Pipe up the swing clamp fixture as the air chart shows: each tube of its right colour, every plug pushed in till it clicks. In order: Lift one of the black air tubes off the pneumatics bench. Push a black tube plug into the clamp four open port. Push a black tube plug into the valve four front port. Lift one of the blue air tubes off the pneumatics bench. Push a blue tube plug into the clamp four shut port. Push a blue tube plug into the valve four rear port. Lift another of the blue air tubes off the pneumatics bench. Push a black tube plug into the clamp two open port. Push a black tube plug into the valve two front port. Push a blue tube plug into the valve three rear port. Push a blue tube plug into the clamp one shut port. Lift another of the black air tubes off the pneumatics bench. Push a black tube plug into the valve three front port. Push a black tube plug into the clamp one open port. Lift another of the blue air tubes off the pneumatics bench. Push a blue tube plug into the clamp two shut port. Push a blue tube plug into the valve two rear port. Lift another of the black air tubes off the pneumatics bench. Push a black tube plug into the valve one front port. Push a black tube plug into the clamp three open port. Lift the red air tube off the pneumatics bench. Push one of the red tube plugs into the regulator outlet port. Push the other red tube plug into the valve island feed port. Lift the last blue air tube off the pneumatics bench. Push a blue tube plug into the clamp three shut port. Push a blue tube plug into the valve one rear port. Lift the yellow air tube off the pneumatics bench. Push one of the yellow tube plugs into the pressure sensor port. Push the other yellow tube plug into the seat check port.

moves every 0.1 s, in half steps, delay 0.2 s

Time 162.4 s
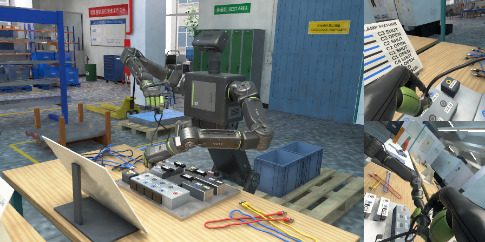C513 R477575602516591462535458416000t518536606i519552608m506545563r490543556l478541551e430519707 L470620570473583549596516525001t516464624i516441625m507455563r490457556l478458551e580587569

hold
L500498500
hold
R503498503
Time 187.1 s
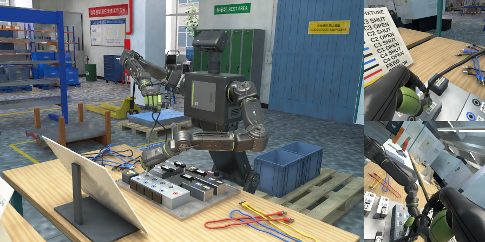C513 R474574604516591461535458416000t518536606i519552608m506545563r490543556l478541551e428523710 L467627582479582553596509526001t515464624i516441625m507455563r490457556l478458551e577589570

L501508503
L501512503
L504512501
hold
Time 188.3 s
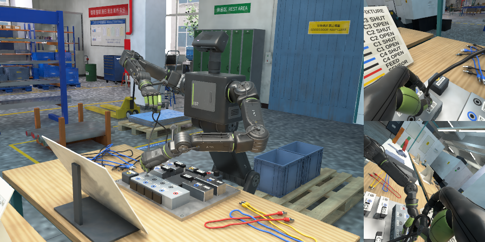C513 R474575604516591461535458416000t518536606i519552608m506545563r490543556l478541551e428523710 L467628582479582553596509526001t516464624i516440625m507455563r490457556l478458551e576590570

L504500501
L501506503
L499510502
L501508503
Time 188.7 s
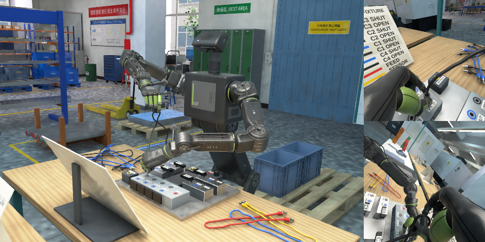C513 R474574604516591461535458416000t518536606i519552608m506545563r490543556l478541551e428523710 L467628582478582553596509526001t516464624i516440625m507455563r490457556l478458551e577590570

hold
hold
L502508501t502472487i505528487
L502510501t505461478i508538477
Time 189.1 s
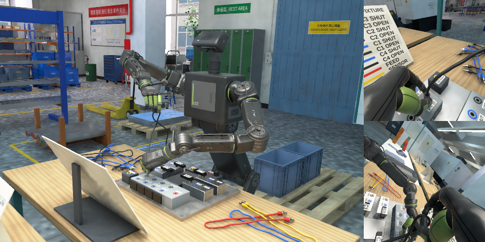C513 R474574604516591461535458416000t518536606i519552608m506545563r490543556l478541551e428523710 L467629582478582553596509526001t516464624i516441625m507455563r490457556l478458551e577590570

L501510503t505459476i508539475
L503510503t505459476i508540475
Li509541474
L501506503
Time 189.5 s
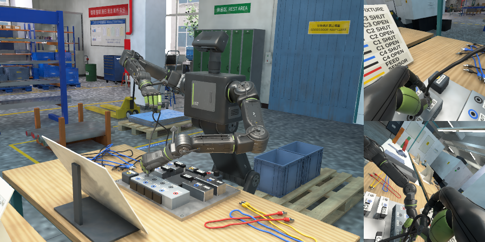C513 R474574604516591461535458416000t518536606i519552608m506545563r490543556l478541551e428523710 L467630582478582553596509526000t516462624i516440625m507455563r490457556l478458551e577591570

L501500503
L501496503t503469485i506533483
L501494503t501489496i502512496
Lt500501500i500499500
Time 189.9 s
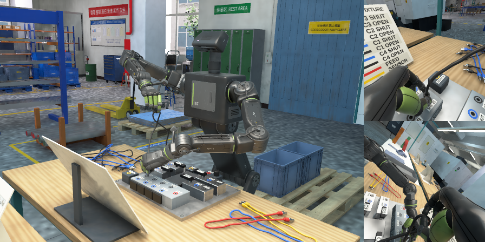C513 R474575604516591461535458416000t518536606i519552608m506545563r490543556l478541551e428523710 L467630582478582553596509526000t516462624i516440625m507455563r490457556l478458551e577591570

Lt500503500i499497500
Lt501504500i500496500
hold
Li500498500
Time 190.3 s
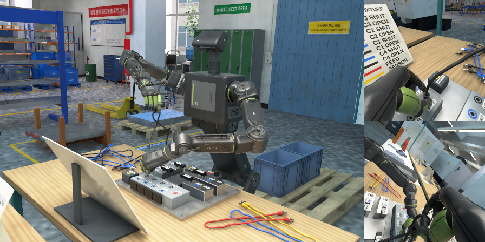C513 R474574604516591461535458416000t518536606i519552608m506545563r490543556l478541551e428523710 L467629582479582553596509526006t516466624i516436625m507455563r490457556l478458551e577591570

Lt500503500i500501500m500501505r500502504l500502504
L502496501t499503500m500502507l500501503
L497484501501498492500r500502507l501502505
L493472502504498484500t499496500i500505500m499500507r500501507l501501506
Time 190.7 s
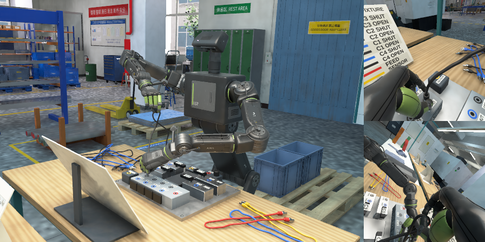C513 R474574604516591461535458416000t518536606i519552608m506545563r490543556l478541551e428523710 L467629582479582553596508526008t516470624i516436625m507457568r490459559l478460554e577590570

L495478502505500487500t499496500
Li500505500
Lt500497500i500505500m500499501
Lt500497500i500505500
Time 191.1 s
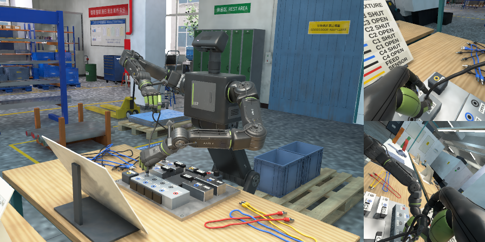C513 R474574604516591461535458416000t518536606i519552608m506545563r490543556l478541551e428523710 L467626582485582555596500526003t515466624i516440626m506457574r490460566l479461559e573587569

Lt500497500i501505500
Lt500496500i501506500
Lt500496500i501506499
Lt500495500i501507498
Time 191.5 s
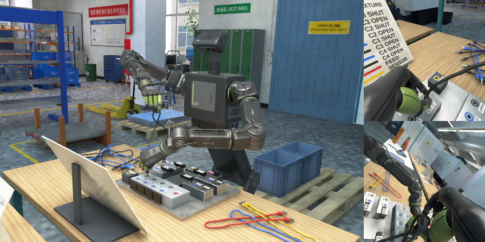C513 R474574604516591461535458416000t518536606i519552608m506545563r490543556l478541551e428523710 L467626582485582555597500526000t515464624i516445626m506456574r490460566l479461559e574587569

Lt500493499i500503499
Lt501483494i503519493m500500499r500500499l500500499
Lt504467483i507536481m500500497r500500497l500500497
L501502503t507456473i511546469l501500497
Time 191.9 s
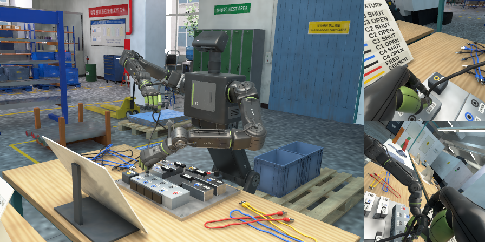C513 R474574604516591461535458416000t518536606i519552608m506545563r490543556l478541551e428523710 L467625582485582555597500526000t515462625i516446626m506456573r490460565l478461559e573587569

L501508503m500500497r500500497
L503514503m500500497r500500497l501499498
L503520503m500500497l501499498
L503524503m500500497r500500497l500500498
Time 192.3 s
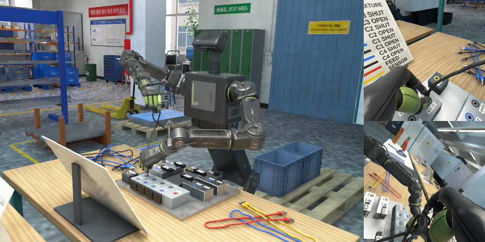C513 R474574604516591461535458416000t518536606i519552608m506545563r490543556l478541551e428523710 L467626582484582555596501526000t516462625i516447626m506456570r490460562l479460556e573588569

R500500500 L503524503t506459474m500500497l500500498
L506526502m500500497r500499497l500500498
Li510543470m500500497l500499498
Lm500500497r500499498
